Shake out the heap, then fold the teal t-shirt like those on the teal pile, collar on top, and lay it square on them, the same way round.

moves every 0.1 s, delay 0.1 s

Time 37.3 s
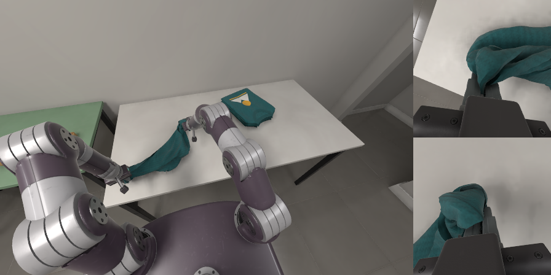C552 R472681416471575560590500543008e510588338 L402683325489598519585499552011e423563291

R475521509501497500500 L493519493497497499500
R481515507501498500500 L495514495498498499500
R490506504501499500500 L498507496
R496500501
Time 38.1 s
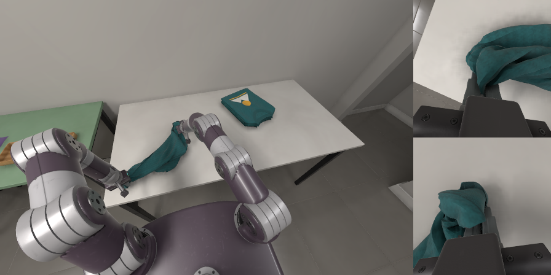C552 R461691421468574559588500547008e504602342 L398693322491598514583500556011e418570295

R501504500500500500540 L500505499500500500540
R501504499500500500540 L501504499500500500540
R501502499500500500522 L501502499500500500526
hold
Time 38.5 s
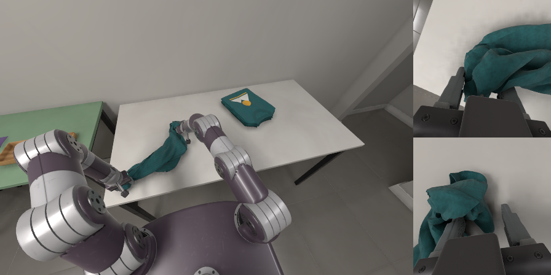C552 R461692421468574559588500547069e505603342 L398694322491599514583500555054e418572295

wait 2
R501499499
hold
R503496498500500500503 L500495499501500500503
R506488496499500499503 L499486499501501500503
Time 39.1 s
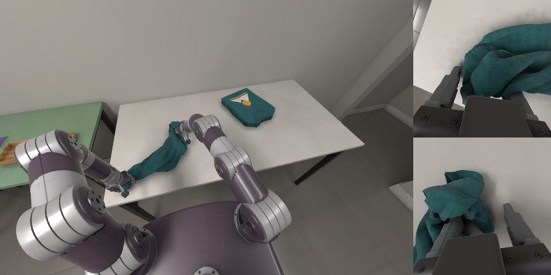C552 R461693421468574559588500547070e504603342 L398695322491599514583500555070e417572295

R510478493498499499503 L498475498500502501505
R514468491498499499500 L497464497500504501500
R518463488497499498505 L497458498500505500506
R522462484496499498500 L497458498500505500500
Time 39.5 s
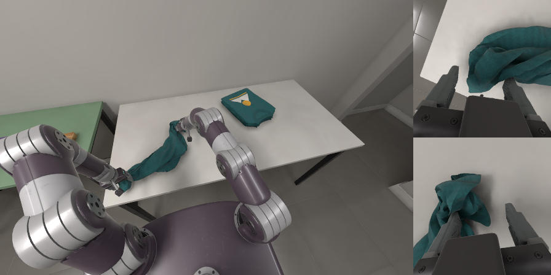C552 R465683418469576557588499548081e506594341 L397683321491598516585500552081e419564291

R524465482495498498500 L499462499500507500500
R523470481494496496500 L501468501500512500500
R523473480493495495500 L502471505500515500500
R524475480492494494500 L503474508501515500500
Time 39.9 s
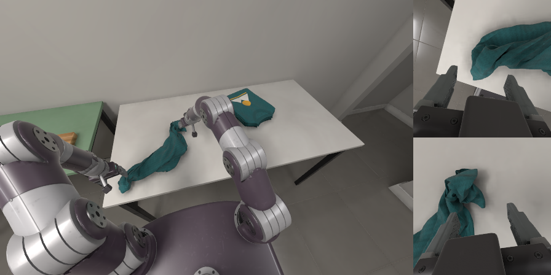C552 R473669412471581550586498552081e512577336 L396668322493598517592500540081e424553284

R523476479492494494500 L504475511501516500500
R524476477492494494500 L505475514501516500500
R524477475492494495500 L506476517501516500500
R524478475493494495500 L507479519501515500500
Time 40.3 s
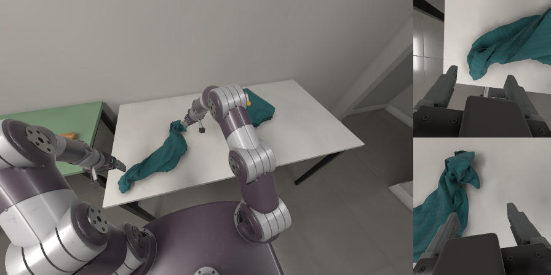C552 R482659403474588539581498559081e518565331 L398657327497598519598500518081e428549280

R524480474493494494500 L508481522500515500500
R524481472492494494500 L509482525500516500500
R524483472492494494500 L510484528501516500500
R525485471492494494500 L512486530501515500500
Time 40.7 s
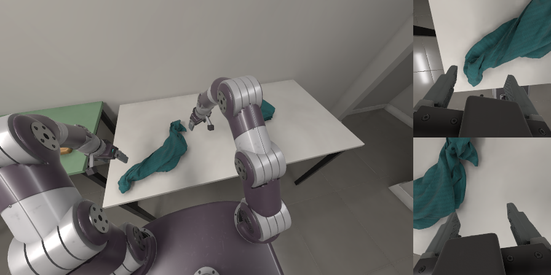C552 R492651392478593528575498566081e523556325 L401650337501598519600500494081e430548282

R525487469492494494500 L513488532501515500500
R526489468492494494500 L514490534501515500500
R524492470493494494500 L513494532502514500500
R519495476494495496500 L511497526502511500500
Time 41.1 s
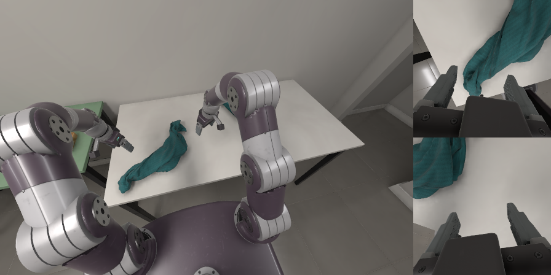C552 R502646379484597517569499573081e528549318 L406645352505598519596501473081e430550289

R513497483496497497500 L508498517501507499500
L504498508
L501499501501501500500
L500499499
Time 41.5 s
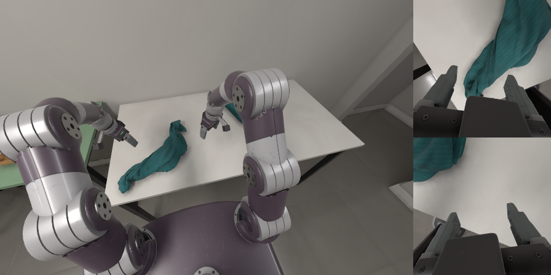C552 R506645374487598512566500575081e530546314 L409645358507598520593500464081e430552293

hold
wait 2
R501500500
hold
hold
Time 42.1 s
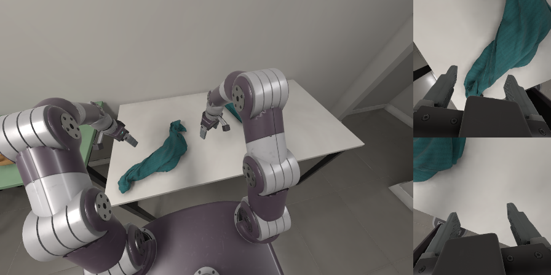C552 R506645374487598512566500575081e530546315 L409645358507598520593501464081e430552293

hold
R498500498499504500500
R494500496499508500497
R491500495499513500500
R489501493499516500500
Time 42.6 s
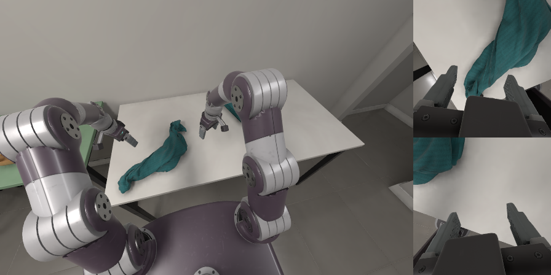C552 R505645374488599512570500571078e529546315 L409645358507598520593501464081e430552293

R487502493499518500500
R487502493498518499500
R488503494498518499500
R488504494498518500496
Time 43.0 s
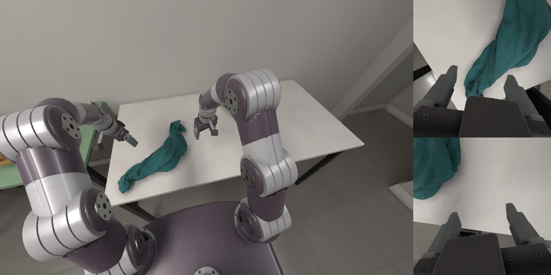C552 R500646371491599512586501552078e526547314 L409645358507598520593501464081e431552293

R488504493498518500500
R488504493499518500500
R488505493499518500500
R489505493498518500500
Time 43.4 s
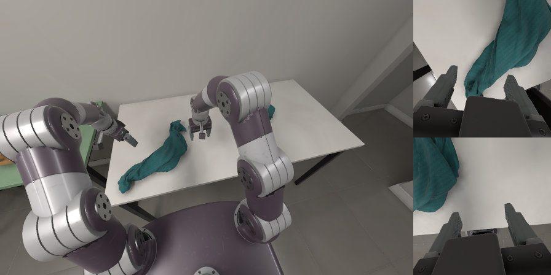C552 R494648369495599512596502527074e522548314 L409645358507598520593501464081e431552293

R489505493498518500500
R489506493499518500496
R489506494499518500500
R489506494498518500500
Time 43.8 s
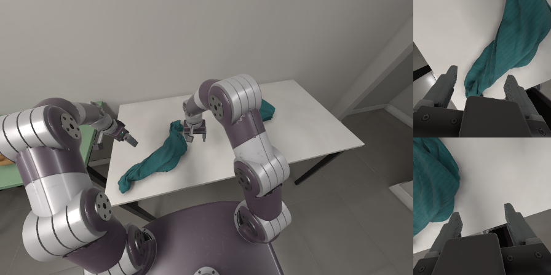C552 R489651366498599510600502500070e518550314 L409645358507598520593501464081e431552293

R489506493498518500500
R489507493499518500500
R489507494499518500500
R489507494498518500496
